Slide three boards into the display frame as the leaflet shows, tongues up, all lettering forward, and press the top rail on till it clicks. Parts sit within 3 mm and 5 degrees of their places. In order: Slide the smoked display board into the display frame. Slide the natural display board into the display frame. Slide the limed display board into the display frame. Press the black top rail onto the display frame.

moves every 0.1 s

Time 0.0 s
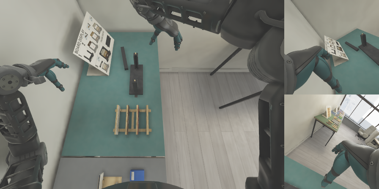C568 R524595350495600505600505498096t515488623i521606624m504606625r487607622e557532278 L410607311505600506509505401096t515512623i521394624m504394625r487393622e385625228

Rt500501500i500499500m500499500r500499500
R500499500t500512501i500488501m500488500r500488500
R500497500t500512501i500486501
R500497500t500514500i500487500m500488500r500489500
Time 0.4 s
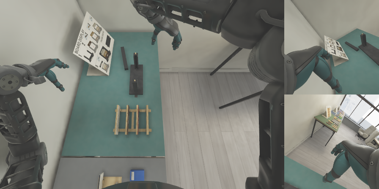C568 R524594350495600505600505498083t515498624i521594625m504597625r487597622e557532278 L410607311505600506509505401096t515512623i521394624m504394625r487393622e385625228

Rt500513500i500488500m500488500r500488500
Rt500513500i500488500m500488500r500488500
Rt500514500i500488500m500488500r500488500
Rt500512500i500489500m500488500r500488500
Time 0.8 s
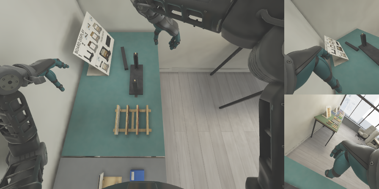C568 R524594350495600505600505498047t515516624i521577625m504580625r488580622e557532278 L410607311506600506509505401096t515512623i521394624m504394625r487393622e385625228

Ri500495500m500490500r500490500
Rt500502500i500496500m500495500r500495500
Rt500498500i500499500m500499500r500497500
R498502500500500501500t501509498i500493499m500497499r500499500
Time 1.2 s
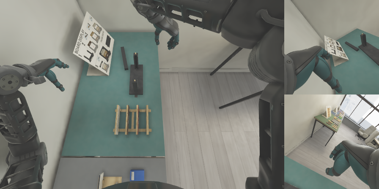C568 R524594350495600505600505498037t515520624i521572625m504573625r488572622e557532278 L410607311506600506509505401096t515512623i521394624m504394625r487393622e385625228

R495507499499499503500t500502500i500499500m500499500
R490515497498499505500t501510498i500494499m500496499
R485523495498498508500t499497501i500503500m500501500
R479530493497498512500m500501500e504509504
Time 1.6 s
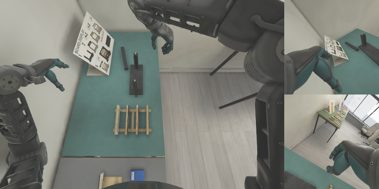C568 R520600348487599502599513500027t516527623i521568625m504570625r488572622e558534279 L410606311505600506509505401096t515512623i521394624m504394625r487393622e385625227

R473536490496498515500e503511505
R466541486495499517500e505515506
R461544481494500520500t500499500e507518507
R456544476493501523500e508520507
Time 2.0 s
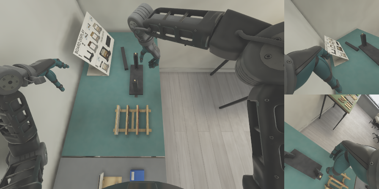C568 R502620340459591494591541498034t515522624i521572625m504572625r488572622e560541282 L410607311505600506509505401096t515512623i521394624m504394625r487393622e385625227

R451542470491503526500e509523507
R447539466490507528500e510526507
R444534462488510529500e511528506
R443526459486512530500e512529505
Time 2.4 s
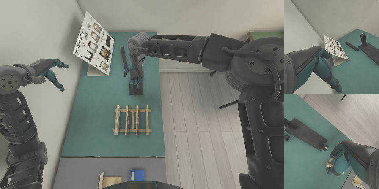C568 R477635325424564488565573479035t515522624i521572625m504572625r488572622e563551285 L410606311506600506509505401096t515512623i521394624m504394625r487393622e385625228

R444518459484516530500e513532504
R447511461482520529500e512534503
R451505464481523528500e514536501
R457499469479525526500e514537499
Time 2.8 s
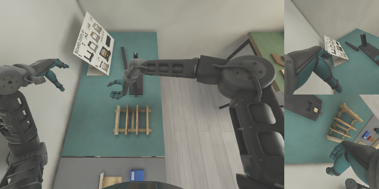C568 R456638310405531500526582448035t515522624i521572625m504572625r488572622e568566286 L410607311506600506509505401096t515512623i521394624m504394625r487393622e385626227

R465495475476527524500e514538497
R472494481474530521500e514537495
R481496487473531518500e514537493
R489500491472531515500
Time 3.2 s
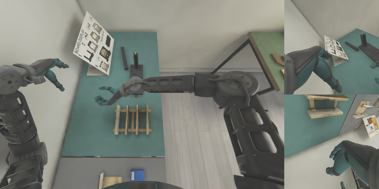C568 R443635303407508537474556422035t515522624i521572625m504572625r488572622e573581284 L410606311506600506509505401096t515512623i521394624m504394625r487393622e385625228

R497504494471531511500
R504509494470531508500
R510515493470530505500
R515520491471528502500e512533484
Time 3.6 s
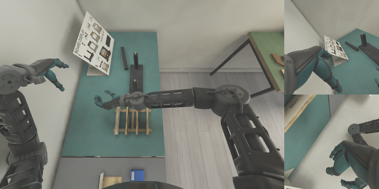C568 R445640301432523569432516428035t515522624i521572625m504572625r488572622e579595279 L410606311506600506509505401096t515512623i521394624m504394625r487393622e385625228

R518523488472526500500
R522526485473524498500
R523526481474521496500e510523484
R523525479476519494500e509521484
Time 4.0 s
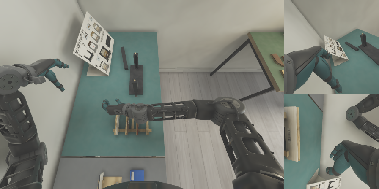C568 R457653293464559572409493459035t515522624i521572625m504572625r488572622e584607272 L410606311506600506509505401096t515512623i521394624m504394625r487393622e385625228

R523523476478517494500e508519485
R522521475480514493500e508516486
R521518475482512493500e506514487
R518515477484510494500e505512488
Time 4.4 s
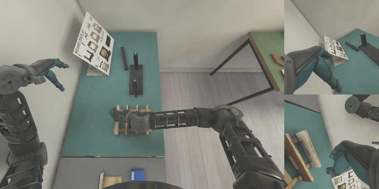C568 R467663282484581556402494481035t515522624i521572625m504572625r488572622e587615266 L410607311506600506509505401096t515512623i521394624m504394625r487393622e385625227

R516513480487508494500e505510490
R514510482490506495500e503507492
R510506486492505496500e502505494
R506504490495503497500e501504496
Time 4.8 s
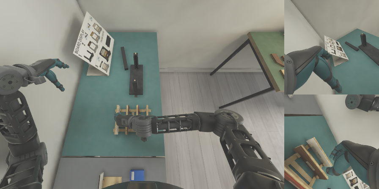C568 R473667275494589546401499490035t515522624i521572625m504572625r488572622e589619262 L410607311506600506509505401096t515512623i521394624m504394625r487393622e385626227

R503502495497501498500
hold
R500500501500500500500
hold
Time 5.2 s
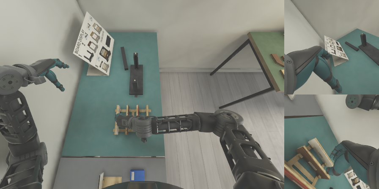C568 R473667273496590544400500491035t515522624i521572625m504572625r488572622e589619261 L410607311506600506509505401096t515512623i521394624m504394625r487393622e385626227

R500500500
R500502500t500501500i500501500r500498500
R501511501t501507499i500498500m500499500
R501521501t500501500i500500501m500501500
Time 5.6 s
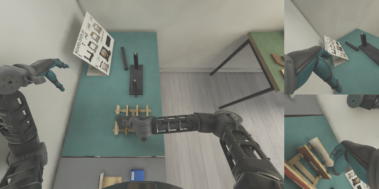C568 R473669274496590544400500491033t515524624i521572625m504571625r488571622e589619261 L410607311506600506509505401096t515512623i521394624m504394625r487393622e385626227

R502530502t500507499i500496500m500498500
R501533502t500499500i500499500m500500501
R501532501i500499500m500498501
R500529500t500496501m500499500
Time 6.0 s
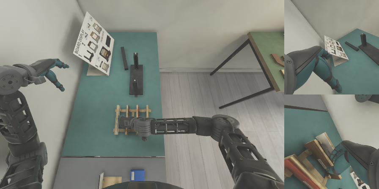C568 R474684274496590543400500491029t515526624i521570625m504570626r488570622e589624257 L410607311505600506509505401096t515512623i521394624m504394625r487393622e385626227

R500523500
R500516500
R500508500
R500502500
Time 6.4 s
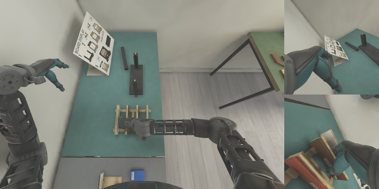C568 R474690274496590544400500491031t515524625i521570626m504570625r488570622e588626255 L410607311505600506509505401096t515512623i521394624m504394625r487393622e385625227

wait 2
Rt500506500i500494500m500495500r500495500
hold
Rt500506500i500494500m500495500r500494500
Rt500505500i500494500m500495500r500495500
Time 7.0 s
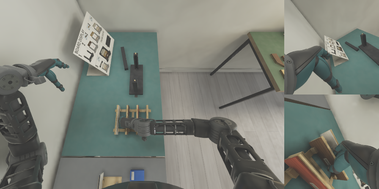C568 R474690274496590544400500491020t515529625i521564626m504565625r488565622e588626255 L410607311506600506509505401096t515512623i521394624m504394625r487393622e385626227

Rt500505500i500494500m500495500r500494500
Rt500505500i500493500m500495500r500494500
Ri500498500m500495500r500494500
Rt500500499i500499499m500495500r500494500
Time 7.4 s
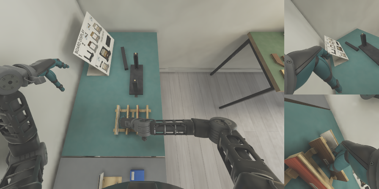C568 R474690274496590544400500491011t515533625i521560627m504559626r487557622e588626255 L410607311505600506509505401096t515512623i521394624m504394625r487393622e385626227

Rt500505498i500494498m500499499r500494500
Rt501513496i499490497m500498498r500498499
Rt502521493i499487496m500497498r500497499
Rt502523492i499486495m500496498
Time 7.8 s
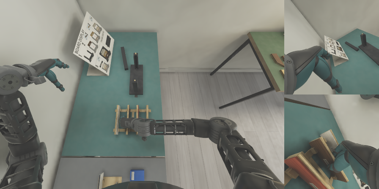C568 R474690274496590544400500491009t515534624i521559626m504558625r487555622e588626255 L410607311506600506509505401096t515512623i521394624m504394625r487393622e385626227

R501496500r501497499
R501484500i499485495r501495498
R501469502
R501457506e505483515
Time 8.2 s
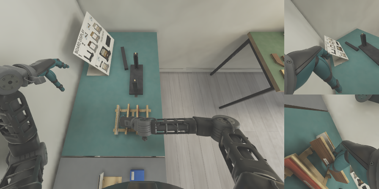C568 R474681275496590544400500491009t516534625i520559626m504557625r487554622e589624256 L410607311506600506509505401096t515512623i521394624m504394625r487393622e385626227

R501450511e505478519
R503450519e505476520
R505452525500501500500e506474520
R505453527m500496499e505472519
